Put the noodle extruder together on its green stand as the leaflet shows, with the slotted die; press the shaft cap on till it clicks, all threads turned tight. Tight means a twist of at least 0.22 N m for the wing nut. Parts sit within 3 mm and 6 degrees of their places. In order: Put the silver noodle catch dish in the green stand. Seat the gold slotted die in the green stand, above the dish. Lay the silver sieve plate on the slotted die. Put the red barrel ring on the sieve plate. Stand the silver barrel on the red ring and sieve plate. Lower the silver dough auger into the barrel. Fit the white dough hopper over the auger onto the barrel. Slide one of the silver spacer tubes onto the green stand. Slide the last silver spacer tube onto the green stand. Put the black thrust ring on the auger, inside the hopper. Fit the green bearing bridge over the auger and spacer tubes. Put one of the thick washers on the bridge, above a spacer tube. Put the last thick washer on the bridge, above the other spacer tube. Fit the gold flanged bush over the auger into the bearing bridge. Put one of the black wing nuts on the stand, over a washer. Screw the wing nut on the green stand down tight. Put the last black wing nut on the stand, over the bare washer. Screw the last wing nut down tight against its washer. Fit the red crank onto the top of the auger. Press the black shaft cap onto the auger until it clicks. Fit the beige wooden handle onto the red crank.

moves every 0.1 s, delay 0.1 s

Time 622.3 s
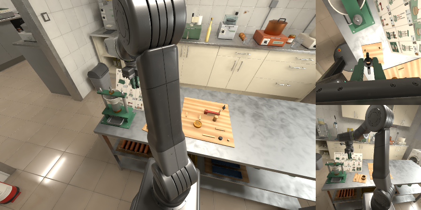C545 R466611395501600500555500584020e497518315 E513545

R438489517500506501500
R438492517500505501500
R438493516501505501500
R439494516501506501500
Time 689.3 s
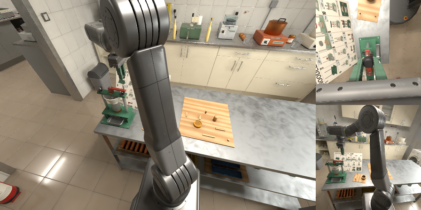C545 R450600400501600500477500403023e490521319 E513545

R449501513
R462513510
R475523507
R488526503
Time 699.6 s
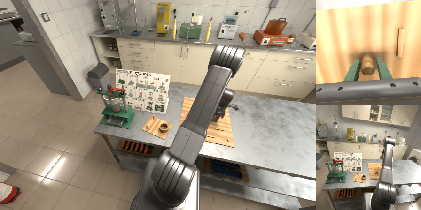C545 R608689395500600500474500403037e565557357 E513545

hold
hold
hold
hold
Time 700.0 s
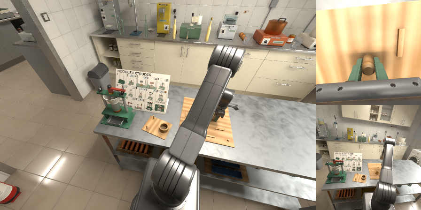C545 R608689395500600500474500403025e564557357 E513545

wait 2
R499488500
R499476500
R496463499
R492456499
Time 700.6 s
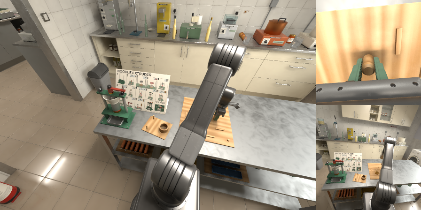C545 R608682395500600500474500403025e562551353 E513545

R482455500
R471459500
R459466501
R450472501500499501500
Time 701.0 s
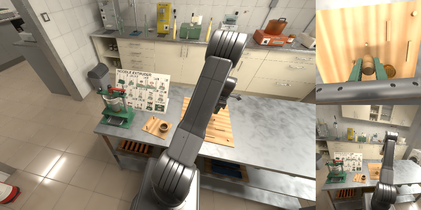C545 R599664395501600500474501403025e551539346 E513545

R443474501
R440473501
R439473502
R439474502
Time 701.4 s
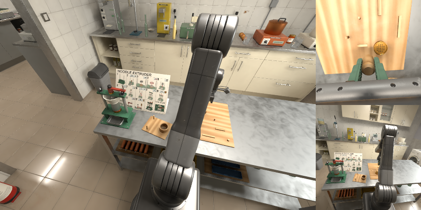C545 R574652396500600500475500403025e535529339 E513545

R439474501
R439474501500499500500
R439474501
R440473502
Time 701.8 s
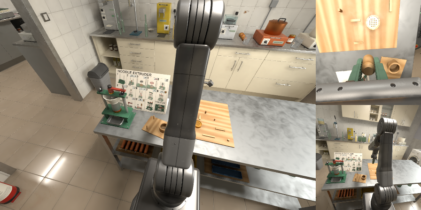C545 R548641397501600500476501403025e521522329 E513545

R440473502
R439474501
R439474501500499501500
R440473502
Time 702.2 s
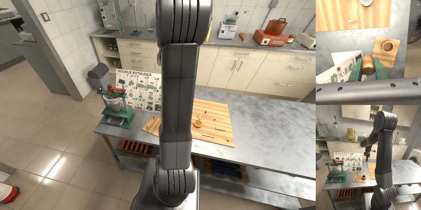C545 R522630398501600500476501403025e512518321 E513545

R440473502
R440474502
R439474502
R439474502
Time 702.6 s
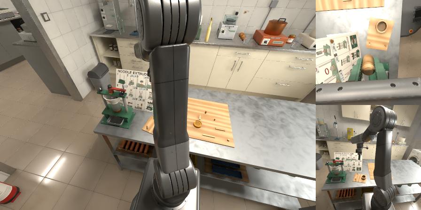C545 R496618399501600501477501403025e505517316 E513545

R440474502
R440474502499499501500
R442474502
R446476502
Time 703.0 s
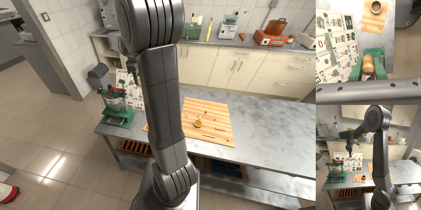C545 R469607400500600500478500403025e497519317 E513545

R458482501
R472488500
R487493499
R497497499
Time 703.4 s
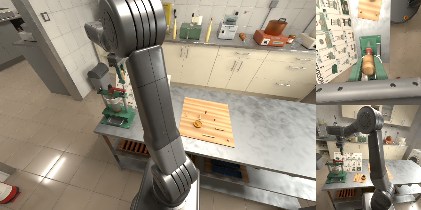C545 R453600400500600500478500403025e492521319 E513545

hold
hold
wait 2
R502499499
R503499499
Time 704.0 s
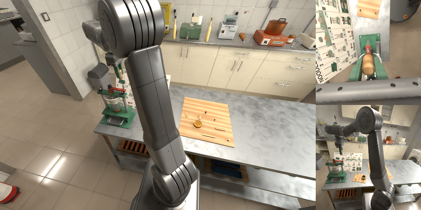C545 R453600400500600500478500403025e492521319 E513545

hold
hold
hold
R502508498501500501500
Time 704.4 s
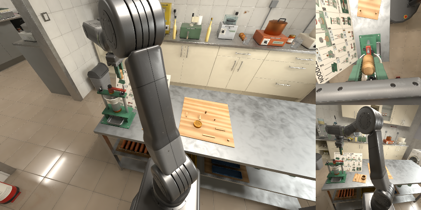C545 R453600400500600500478500403025e492521319 E513545

R503517498
R503520498501500501500
R502519498500500502500
R502516498
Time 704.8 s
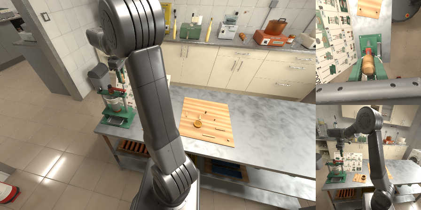C545 R454608400498600500478500403025e492521319 E513545

R501513499
R500510499
R501507499
R501503499
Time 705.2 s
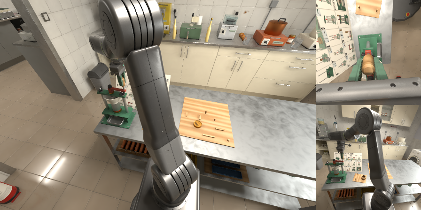C545 R454613400497600500478500403025e491522321 E513545

R501501499
hold
R501499499
R501499499
R501505499
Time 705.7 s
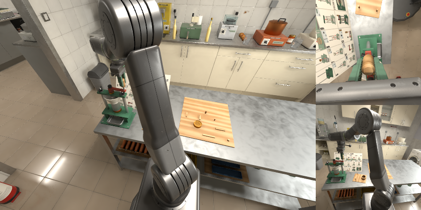C545 R454614400497600500478500403025e491522321 E513545

R500511499
R500512499
R500511500501500500500
R501509499
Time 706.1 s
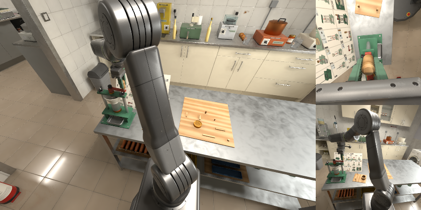C545 R454618400497600500478500403025e490523322 E513545

R501507499
R501503500
hold
R501499499
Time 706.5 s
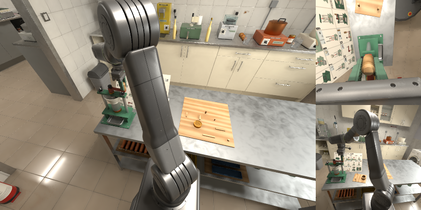C545 R454621400497600501478500403025e489523323 E513545

hold
R501499499500500500511
hold
hold
hold
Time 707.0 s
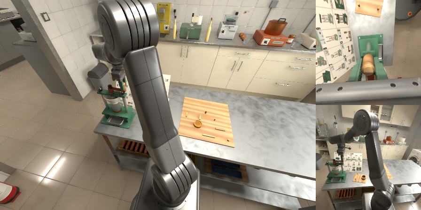C545 R454621400497600501478500403036e489523323 E513545

hold
hold
R501490499
R501479498
R501467498
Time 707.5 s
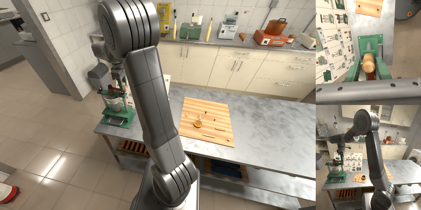C545 R454617400497600501478500403036e490522321 E513545

R502461496500500500540
R505466489500500500540
R510476479500500500540
R516485467500500500540
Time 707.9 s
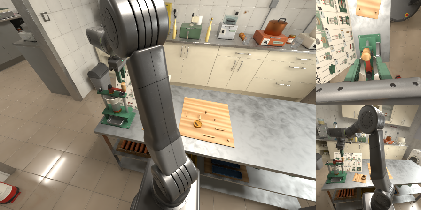C545 R456603396497600501478500403053e495518314 E513545

R520491458500500500540
R522495454500500500536
R521496455
R516497464
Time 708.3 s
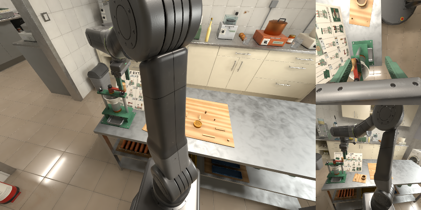C545 R464600377497600501478501403093e506513298 E513545

R511497476
R506499488
hold
hold
